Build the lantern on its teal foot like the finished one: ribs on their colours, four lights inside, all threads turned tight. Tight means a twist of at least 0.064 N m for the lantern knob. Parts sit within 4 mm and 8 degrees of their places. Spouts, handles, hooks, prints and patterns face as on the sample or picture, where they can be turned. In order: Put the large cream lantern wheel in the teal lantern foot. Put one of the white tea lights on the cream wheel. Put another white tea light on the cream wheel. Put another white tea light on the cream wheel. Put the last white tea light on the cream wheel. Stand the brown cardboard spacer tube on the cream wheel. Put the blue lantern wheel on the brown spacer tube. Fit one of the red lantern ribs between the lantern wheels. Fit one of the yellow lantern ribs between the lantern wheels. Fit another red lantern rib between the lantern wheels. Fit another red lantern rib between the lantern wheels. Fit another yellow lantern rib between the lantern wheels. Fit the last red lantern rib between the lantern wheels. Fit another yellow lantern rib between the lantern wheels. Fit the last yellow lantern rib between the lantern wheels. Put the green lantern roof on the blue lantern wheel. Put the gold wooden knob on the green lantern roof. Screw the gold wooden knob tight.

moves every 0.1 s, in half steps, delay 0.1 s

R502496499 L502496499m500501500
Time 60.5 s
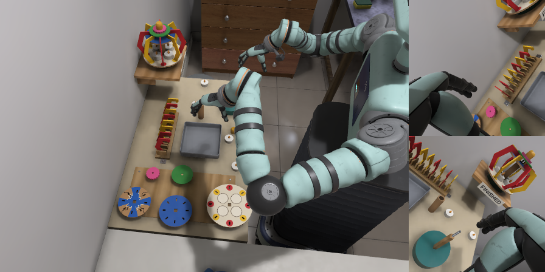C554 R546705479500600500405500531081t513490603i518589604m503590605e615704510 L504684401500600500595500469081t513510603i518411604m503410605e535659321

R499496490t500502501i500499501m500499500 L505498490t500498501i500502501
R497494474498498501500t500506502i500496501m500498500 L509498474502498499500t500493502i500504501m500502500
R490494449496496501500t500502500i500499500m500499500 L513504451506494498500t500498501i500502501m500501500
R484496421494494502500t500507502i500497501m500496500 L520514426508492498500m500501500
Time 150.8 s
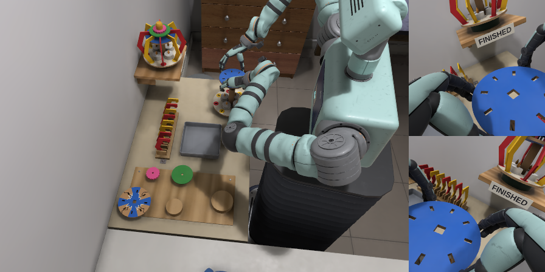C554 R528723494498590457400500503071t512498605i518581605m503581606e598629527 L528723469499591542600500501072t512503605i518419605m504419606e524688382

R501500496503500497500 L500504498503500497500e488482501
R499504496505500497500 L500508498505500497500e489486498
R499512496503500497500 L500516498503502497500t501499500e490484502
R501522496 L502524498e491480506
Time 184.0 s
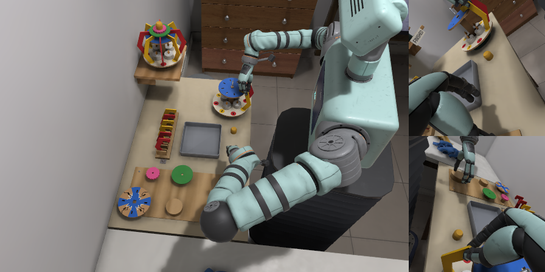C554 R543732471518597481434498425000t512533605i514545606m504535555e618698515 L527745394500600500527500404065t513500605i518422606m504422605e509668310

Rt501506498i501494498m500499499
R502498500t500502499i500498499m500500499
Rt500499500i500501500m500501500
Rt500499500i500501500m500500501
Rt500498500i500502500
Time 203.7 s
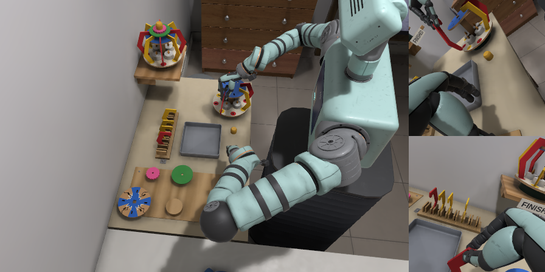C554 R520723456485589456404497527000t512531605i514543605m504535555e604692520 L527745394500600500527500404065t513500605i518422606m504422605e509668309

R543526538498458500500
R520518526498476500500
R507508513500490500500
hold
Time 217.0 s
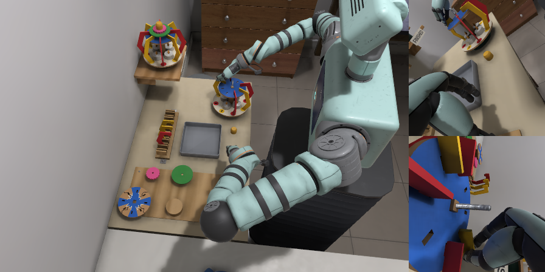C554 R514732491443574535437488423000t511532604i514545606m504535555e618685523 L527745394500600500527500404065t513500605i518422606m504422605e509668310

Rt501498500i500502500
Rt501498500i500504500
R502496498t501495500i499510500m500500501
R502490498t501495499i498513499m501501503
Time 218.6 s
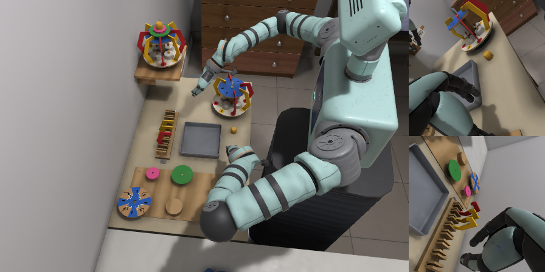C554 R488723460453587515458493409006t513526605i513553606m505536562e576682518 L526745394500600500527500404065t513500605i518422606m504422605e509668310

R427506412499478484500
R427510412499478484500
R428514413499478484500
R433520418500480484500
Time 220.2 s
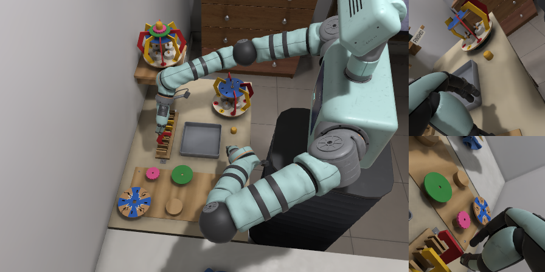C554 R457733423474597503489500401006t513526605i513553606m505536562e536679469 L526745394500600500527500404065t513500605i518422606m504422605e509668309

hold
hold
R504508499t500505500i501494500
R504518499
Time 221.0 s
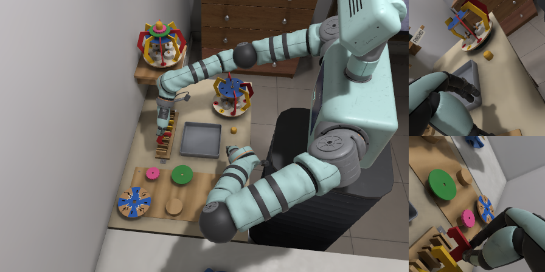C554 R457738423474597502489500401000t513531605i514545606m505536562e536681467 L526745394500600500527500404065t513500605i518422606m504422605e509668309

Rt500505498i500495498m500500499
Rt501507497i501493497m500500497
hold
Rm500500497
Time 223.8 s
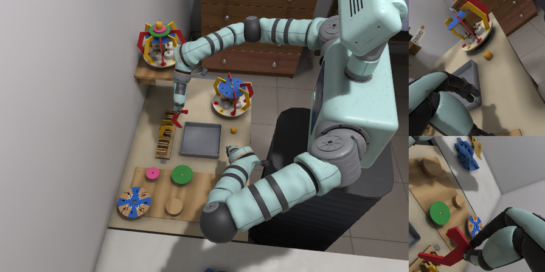C554 R476711430473596501495499400000t513532604i514544605m504534556e544672493 L527745394500600500527500404065t513500605i518422606m504422605e509668309

R570510593500492498500
R568518594500494498500
R565524592498494498500
R563530593498492498500
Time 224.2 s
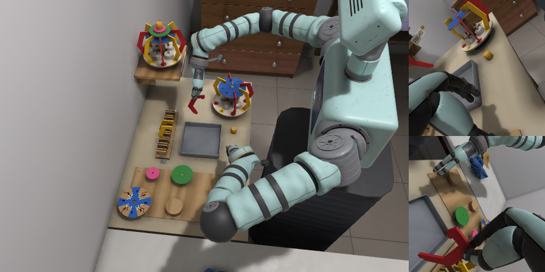C554 R491714450473596499500498400000t513532604i514544605m504534556e559674511 L526745394500600500527500404065t513500605i518422606m504422605e509668309

R563536591500492498500
R560542589500494498500
R556544580500494498500
R549544567500494498500
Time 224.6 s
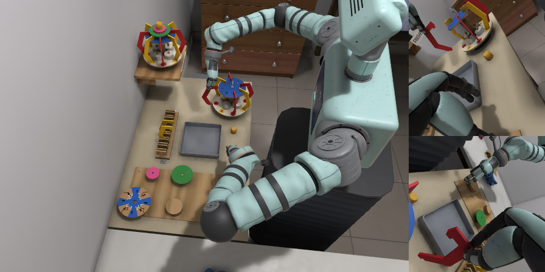C554 R504722470474596496505497400000t513532604i514544605m504534556e577676521 L527745394500600500527500404065t513500605i518422606m504422605e509668309

R534536544
R519524522
R508510510
hold
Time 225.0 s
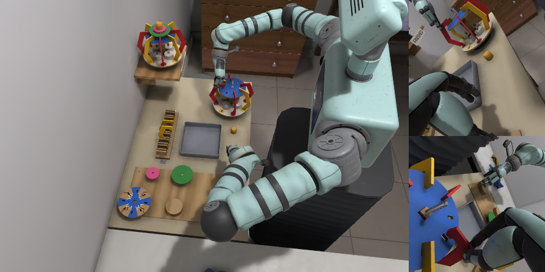C554 R511729479475597495507497400000t513532604i514544605m504534556e586678523 L527745394500600500527500404065t513500605i518422606m504422605e509668309

hold
hold
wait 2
R501496496
hold
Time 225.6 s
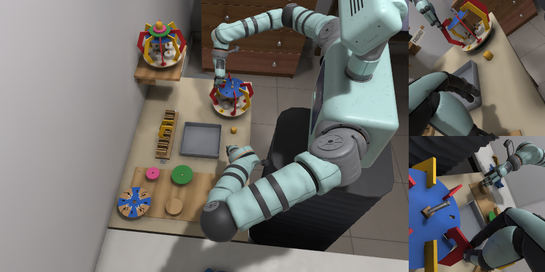C554 R511730479475597495507497400000t513532604i514544605m504534556e586678523 L527745394500600500527500404065t513500605i518422606m504422605e509668310

hold
hold
R502498500498500500500
R500500502496500501500
R500500502496502501500
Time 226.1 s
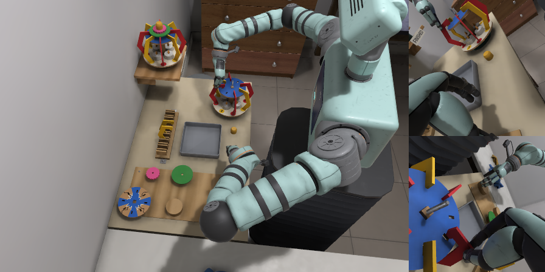C554 R510730479475597494507496400000t513532604i514544605m504534556e586678523 L527745394500600500527500404065t513500605i518422606m504422605e509668310

R500498502496502501500
hold
hold
R502498498
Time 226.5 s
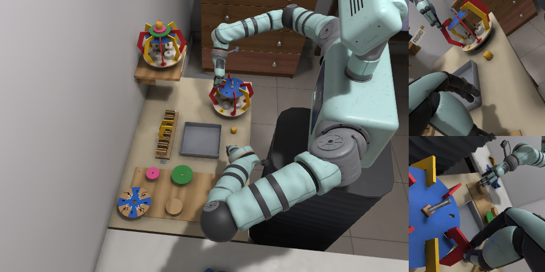C554 R510730479474596492506494400000t513532604i514544605m504534556e587679523 L527745394500600500527500404065t513500605i518422606m504422605e509668310

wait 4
R502500498
R502504498
R502506498
R503506497
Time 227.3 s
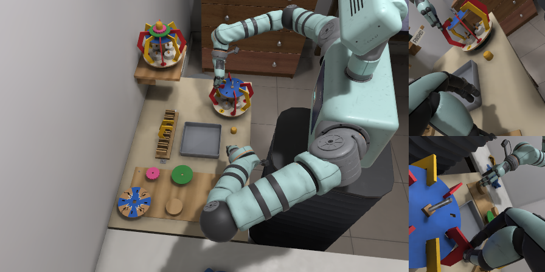C554 R510731479474596492506494400000t513532604i514544605m504534556e587679523 L527745394500600500527500404065t513500605i518422606m504422605e509668310

R503504497
R502504498
hold
hold
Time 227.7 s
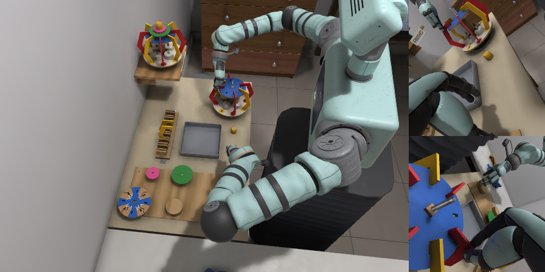C554 R510732479474596492506494400000t513532604i514544605m504534556e587680523 L527745394500600500527500404065t513500605i518422606m504422605e509668310

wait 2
R502498498t501503499i501497499m500500499
Rt500501500i500499500m500500501
R502496500t500499500i500501500m500500501
Rt500498500i500502500m500500501
Rt500498500i500502500m500500499
Rt500497500i499503500m500500499
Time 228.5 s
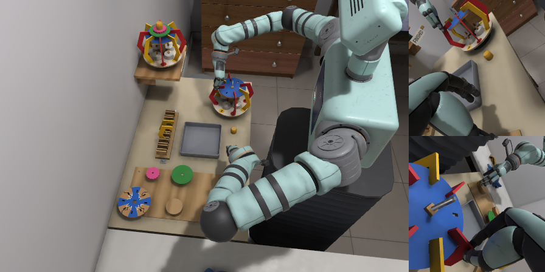C554 R510732479474596493506494400000t512531604i514546605m505535556e587680523 L527745394500600500527500404065t513500605i518422606m504422605e509668310

R502492498t500496500i499505500m500500502
R502486498i499505500m501500502
R499476496i499504500m500502504
R494468489m500501503
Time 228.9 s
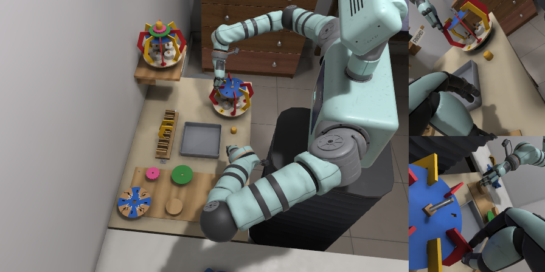C554 R510731479474596492506494400003t512527604i514550605m505534557e587680523 L527745394500600500527500404065t513500605i518422606m504422605e509668310

R476466475500502500500
R456470456502504500500m500500502
R438478440502506500500
R425484428502508502500
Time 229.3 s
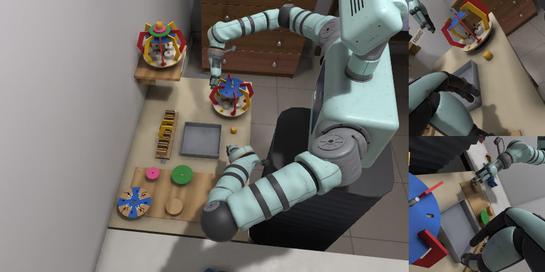C554 R505725473475596493505494400005t512526604i513553605m505535560e580678521 L527745394500600500527500404065t513500605i518422606m504422605e509668310

R421492421502508502500m500501501
R421498421504508501500
R422502423504508501500m500501501
R420506423502508502500
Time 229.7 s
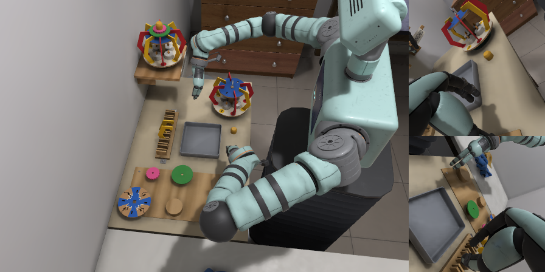C554 R487723457475597497499497400005t512526604i513553605m505536561e562680511 L526745394500600500527500404065t513500605i518422606m504422605e509668310

R420510423502508502500
R422516425502508502500
R429524430502508502500
R437530436503508503500
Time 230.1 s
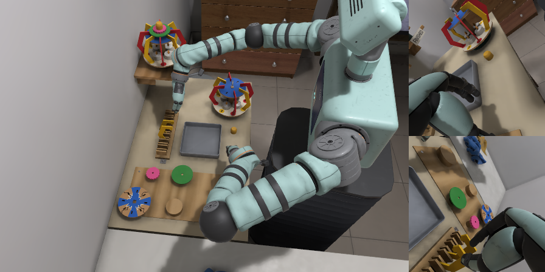C554 R469726441475597500494498400006t512526604i513553605m505537562e546680492 L526745394500600500527500404065t513500605i518422606m504422605e509668310

R455526455503506503500
R474518473502504502500
R490510490
hold
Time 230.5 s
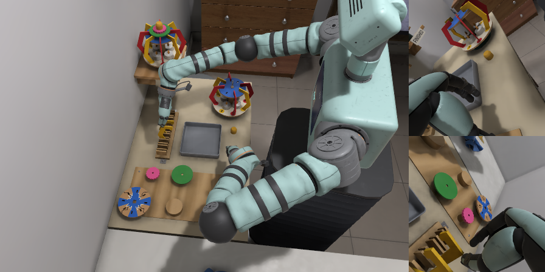C554 R458732431475597502490500401006t512526604i513553605m505537562e538680475 L526745394500600500527500404065t513500605i518422606m504422605e509668310

hold
hold
hold
hold
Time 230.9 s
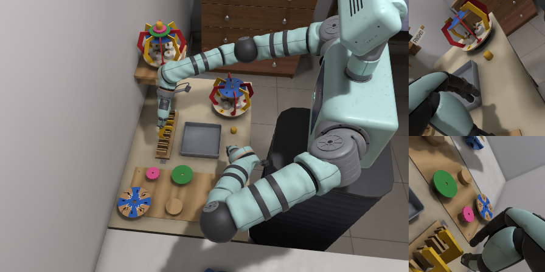C554 R458733430475597503490500401006t512526604i513553605m505537562e538680474 L526745394500600500527500404065t513500605i518422606m504422605e509668309

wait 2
R505496503
hold
R502496502
hold
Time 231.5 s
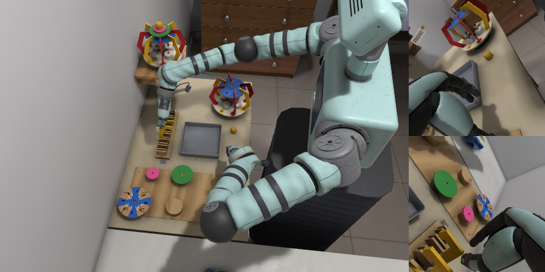C554 R458733431475597503490500401006t512526604i513553605m505537562e538680474 L526745394500600500527500404065t513500605i518422606m504422605e509668309

R504502499t500504500i500495500
R504514499
R504518499t500504500i500494500
R504516499t501504500i501494500
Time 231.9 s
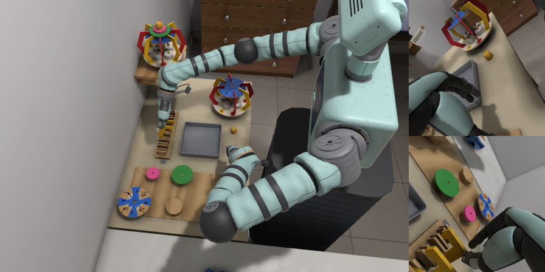C554 R458735430475597503489500401001t512529604i513549606m505537562e538680473 L526745394500600500527500404065t513500605i518422606m504422605e509668309

R504510499t500504500i501494499
Rt500504500i501495499
Rt500502499
Rt501507497i501493497m500500498
Rm500500497
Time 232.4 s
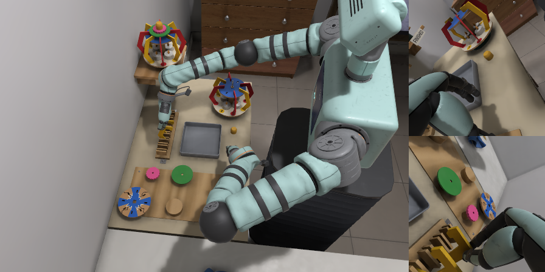C554 R458737430475597503490500401000t512531605i514545606m505537562e538681472 L526745394500600500527500404065t513500605i518422606m504422605e509668309

Rt501508498i501492498
Rm500500497
hold
Rm500500497
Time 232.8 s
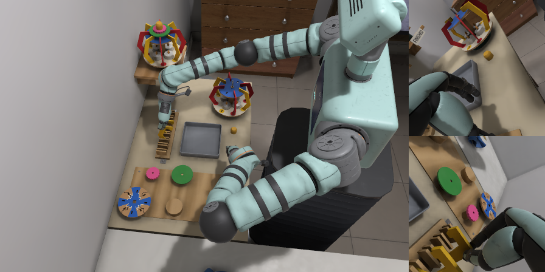C554 R458738430475597503490500401000t513532604i514544606m505537559e538681472 L526745394500600500527500404065t513500605i518422606m504422605e509668309

Rm500499499
hold
Rm500499499
hold
Rm500499499
Rm500499499
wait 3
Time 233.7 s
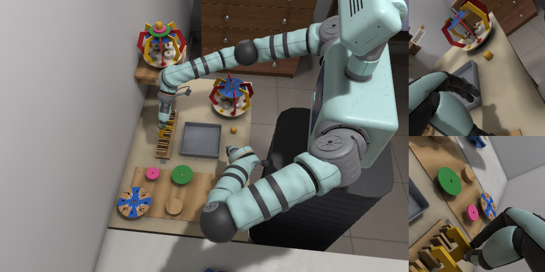C554 R458737430475597503489500401000t513532605i514544606m505535555e538681472 L526745394500600500527500404065t513500605i518422606m504422605e509668309

hold
R502488502
R504478501
R504462501e496482519
R506448501500498502500
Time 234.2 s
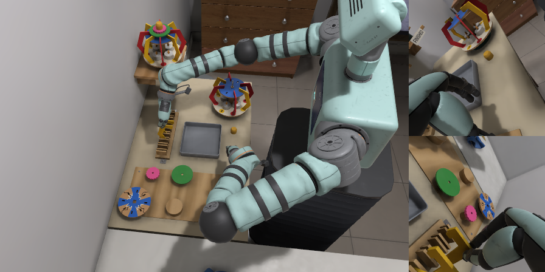C554 R458735430475597503489500401000t513532605i514544606m505535555e538681473 L526745394500600500527500404065t513500605i518422606m504422605e509668309

R518440500500492500500
R537436500498484500500
R561438505498476500500
R581444513498468498500
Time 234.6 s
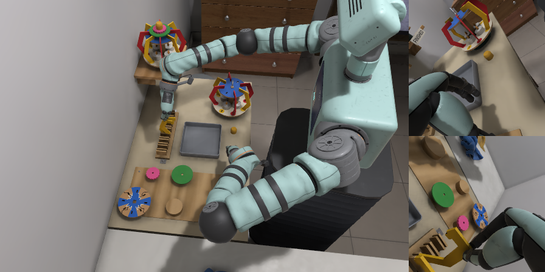C554 R463722430473596501498500400000t513532605i514544606m505535555e539677481 L526745394500600500527500404065t513500605i518422606m504422605e509668309

R594456527498462498500
R599470540498460498500
R598488554497460497500
R594502563497460497500
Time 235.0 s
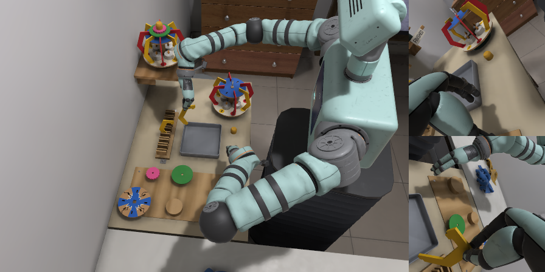C554 R483714437474596492525499403000t513532605i514544606m505535555e547676497 L527745394500600500527500404065t513500605i518422606m504422605e509668309

R587512569497460497500
R583522572497460497500
R580532575497460497500
R574538574497460497500
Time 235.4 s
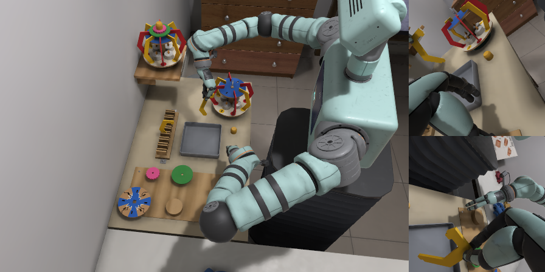C554 R502718452479596484552497415000t513532605i514544606m505535555e559678509 L526745394500600500527500404065t513500605i518422606m504422605e509668309

R566542567499464496500
R556544557499468496500
R539534539500476498500
R523522522500486498500
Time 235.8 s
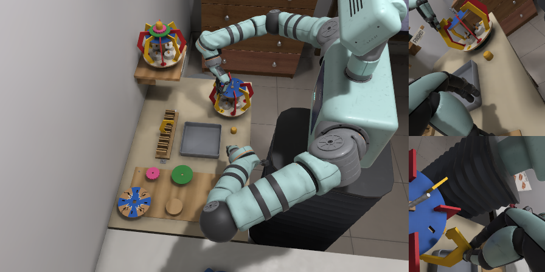C554 R516727465486596478572495431000t513532605i514544606m505535555e569680515 L527745394500600500527500404065t513500605i518422606m504422605e509668309

R510510510
R504502501
hold
hold
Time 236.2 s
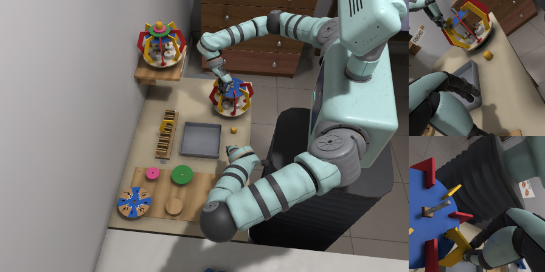C554 R517729467487596477575494434000t513532605i514544606m505535555e571680516 L526745394500600500527500404065t513500605i518422606m504422605e509668309

hold
hold
hold
R502498498
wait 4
R502496498502498500500
hold
hold
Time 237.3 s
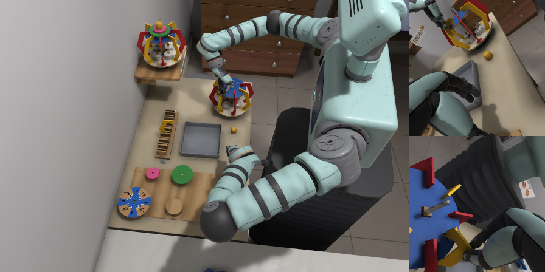C554 R517729467488597477575494434000t513532605i514544606m505535555e570680516 L527745394500600500527500404065t513500605i518422606m504422605e509668309

R502498500
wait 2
R504496499
R504498499
R504500499
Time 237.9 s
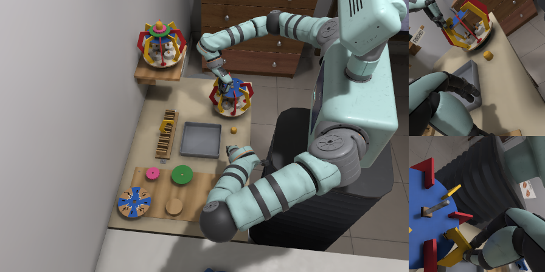C554 R518730467488597478575494434000t513532605i514544606m505535555e570680516 L527745394500600500527500404065t513500605i518422606m504422605e509668309

R503502497
R502504498
R502506500
R504506499
